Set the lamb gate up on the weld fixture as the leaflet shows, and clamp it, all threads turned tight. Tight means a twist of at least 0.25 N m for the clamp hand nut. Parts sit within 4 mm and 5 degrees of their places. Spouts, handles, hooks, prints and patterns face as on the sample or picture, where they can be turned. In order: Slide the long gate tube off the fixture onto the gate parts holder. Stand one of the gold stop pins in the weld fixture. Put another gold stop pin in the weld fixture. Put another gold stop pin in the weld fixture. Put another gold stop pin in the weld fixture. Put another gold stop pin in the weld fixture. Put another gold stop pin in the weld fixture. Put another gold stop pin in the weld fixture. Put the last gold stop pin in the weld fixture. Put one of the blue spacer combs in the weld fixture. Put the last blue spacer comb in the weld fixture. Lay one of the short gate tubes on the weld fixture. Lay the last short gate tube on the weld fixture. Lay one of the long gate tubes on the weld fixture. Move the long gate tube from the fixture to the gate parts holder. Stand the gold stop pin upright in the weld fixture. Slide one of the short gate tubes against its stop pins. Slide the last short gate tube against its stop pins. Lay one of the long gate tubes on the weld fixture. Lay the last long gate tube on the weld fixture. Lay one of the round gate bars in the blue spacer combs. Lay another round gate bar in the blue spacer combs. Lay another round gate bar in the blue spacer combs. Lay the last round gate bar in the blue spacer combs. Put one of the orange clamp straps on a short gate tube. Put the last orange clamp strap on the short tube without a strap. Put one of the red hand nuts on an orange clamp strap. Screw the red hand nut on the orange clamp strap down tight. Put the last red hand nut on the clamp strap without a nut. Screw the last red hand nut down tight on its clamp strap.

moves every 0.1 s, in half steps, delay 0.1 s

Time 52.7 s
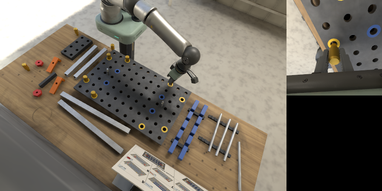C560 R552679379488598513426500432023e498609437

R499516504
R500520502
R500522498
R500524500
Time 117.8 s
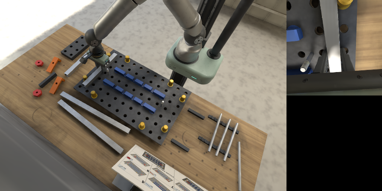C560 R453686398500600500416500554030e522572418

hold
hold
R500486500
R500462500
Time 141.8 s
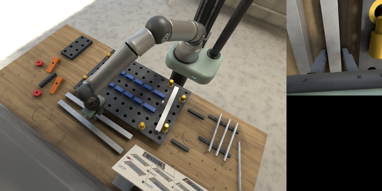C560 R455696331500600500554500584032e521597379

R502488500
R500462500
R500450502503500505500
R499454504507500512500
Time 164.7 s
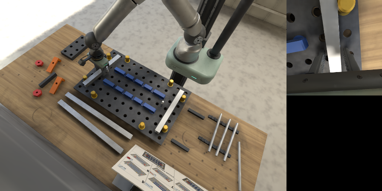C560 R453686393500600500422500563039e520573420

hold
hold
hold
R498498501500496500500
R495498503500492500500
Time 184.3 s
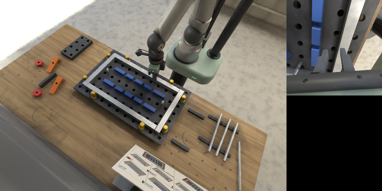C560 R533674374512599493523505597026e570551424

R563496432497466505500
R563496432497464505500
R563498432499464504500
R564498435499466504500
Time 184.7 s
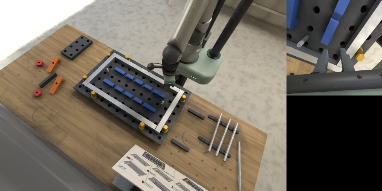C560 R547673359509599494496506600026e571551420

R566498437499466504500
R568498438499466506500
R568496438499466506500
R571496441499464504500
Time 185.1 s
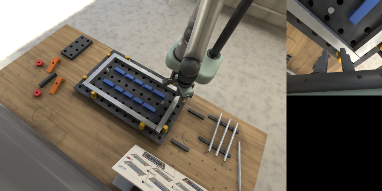C560 R562672345506600496469506595026e572552413

R571498441499464504500
R571498441499466504500
R573498443500466502500
R574498445500464502500
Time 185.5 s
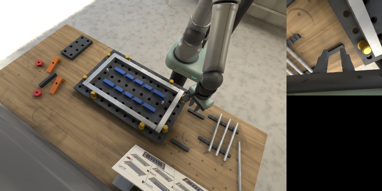C560 R578672332505600497445505583026e573555403

R574498447499464504500
R576496448501466504500
R576496448501466504500e508522448
R577502450501466502500
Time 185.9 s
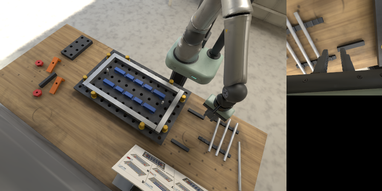C560 R595671320502600499424502565026e576560392

R570508455501468502500
R552520469500472502500
R530530484500480502500
R512522493500490500500
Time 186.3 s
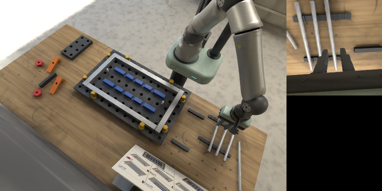C560 R606675313500600500412500548026e578565382

R503508497500496500500
R498500501
hold
hold
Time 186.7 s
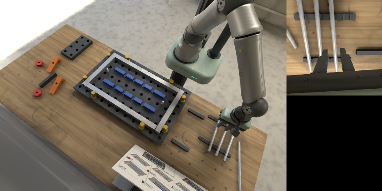C560 R607676313500600500411500546026e578566382

hold
R499520498
R497540493
R497552493
R499552498500500498500
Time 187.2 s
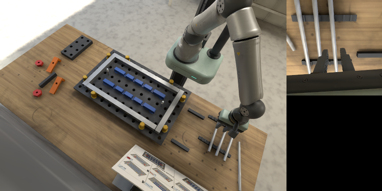C560 R606682312500600500411500547026e578569377

R500546500
R500538500
R502532500
R500530500
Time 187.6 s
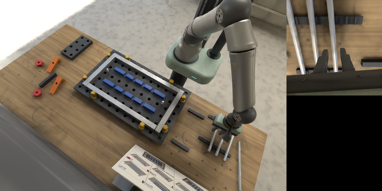C560 R606692312501600501411500546026e579573373

R499518498
hold
hold
R500500500500500500474
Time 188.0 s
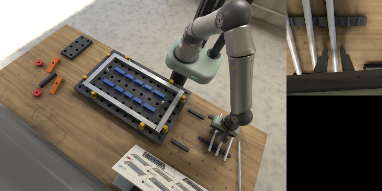C560 R606695312501600500411500547026e579574372

hold
hold
hold
R500494502
R500472502
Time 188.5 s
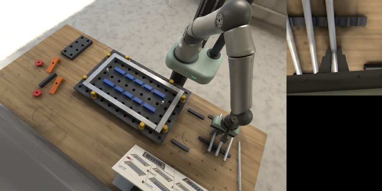C560 R606695312501600501412500547011e579573372

R500444500
R496420501
R488410506
R467418517500502500500
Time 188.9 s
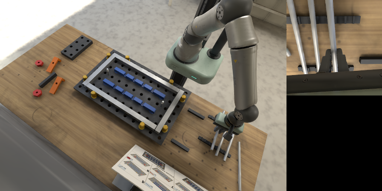C560 R605682312501600500411500546011e578567380

R442438528
R424462538500502500500
R414482544
R409492547500504500500
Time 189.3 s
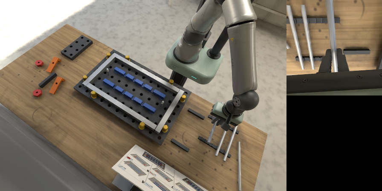C560 R592670319501600500412501548011e573559393

R409498547
R410500545501502502500
R410500545501502502500
R408498544500504500500
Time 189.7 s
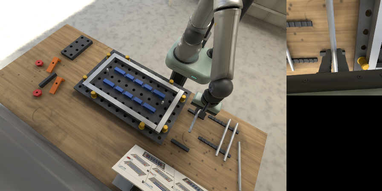C560 R571670329500600500413500550011e569556403

R407498546
R409498547
R410498545500502502500
R408500544500504502500
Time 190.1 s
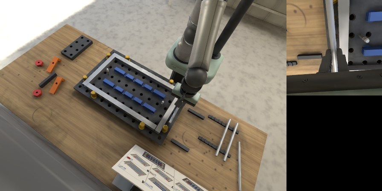C560 R551669340501600500414501551011e566554409

R410500545502504500500
R409498547
R412500545500502500500
R421512539e470506507
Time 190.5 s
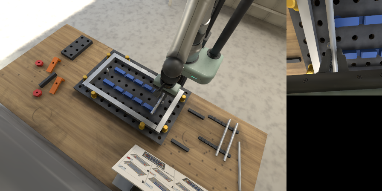C560 R531669350501600500415500553011e562554413

R438524529500502502500e466510498
R465538517
R488544506
R500530502
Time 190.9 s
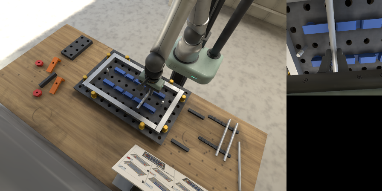C560 R520676355500600500416500554011e555556411

hold
hold
hold
R497502495
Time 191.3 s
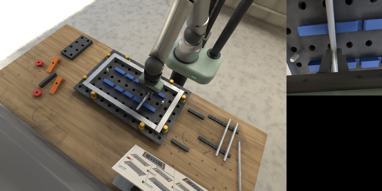C560 R520679355500600500416500554011e555556410

R496506493498500501500
R497512495500500498500
R501514502507500496500
R501514502510500494500
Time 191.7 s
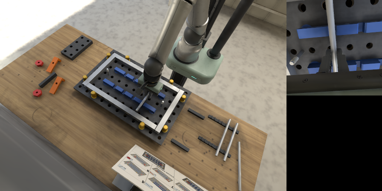C560 R519681354501600500416500554011e552558408

R502512500509500496500
R499508498505500497500
R497506495500500500500
R497510497493500504500
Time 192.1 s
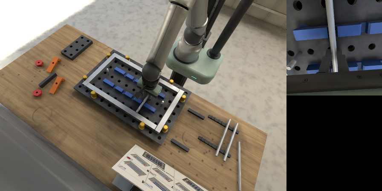C560 R519683354504600505416500554011e550560405

R498514500488500507500
R500514500490500506500
R502510500495500503500
hold
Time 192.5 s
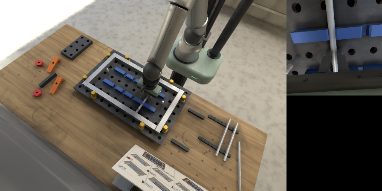C560 R519686354499600499416500554011e550559406

hold
hold
R500502500500500500511
hold
hold
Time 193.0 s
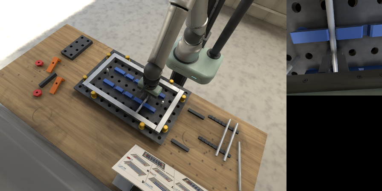C560 R519687354499600498416500554022e550559406

hold
R500484502
R500454502
R504430501
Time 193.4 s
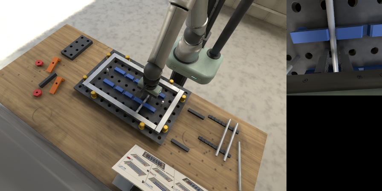C560 R519684354499600498416500554022e552558408

R509418498
R525430487500500500504
R553458473
R579482461
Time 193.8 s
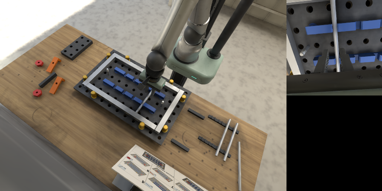C560 R523668352499600498416500554026e562553414

R593496454
R597504453500500498500
R598506451
R598504451
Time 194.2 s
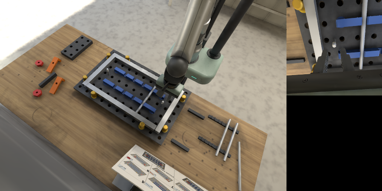C560 R544668342499600499416500554026e566554411

R598504451
R598504451502500499500
R598504451
R598504451
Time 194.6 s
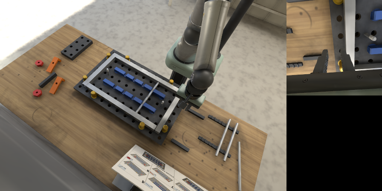C560 R565669331500600500416500554026e569556403

R599504453
R597504453
R598504451
R598504451e518526449
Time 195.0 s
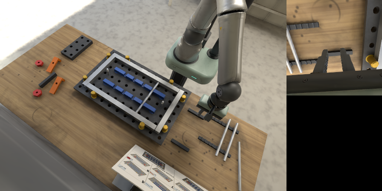C560 R587669321500600500416500554026e574560392

R597504453
R595504454500500498500
R590506455
R567518466
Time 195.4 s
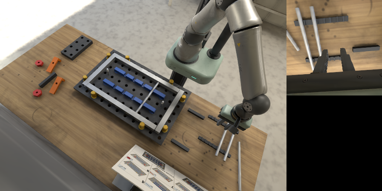C560 R609670310500600501416500554026e580567381

R537534482
R512532493
R503516497
hold
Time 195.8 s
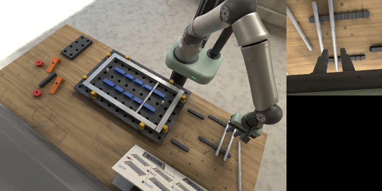C560 R616676306500600501416500554026e582570376

hold
hold
R500518502
R500540502
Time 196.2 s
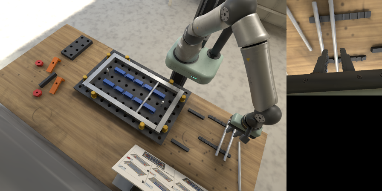C560 R616678306500600500416500554026e582571375

R500552502
R500552502
R498544500
R498538500
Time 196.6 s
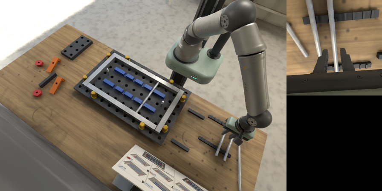C560 R616689307500600500416500554026e583575371

R500534500
R500530500
R500516500
R500504500
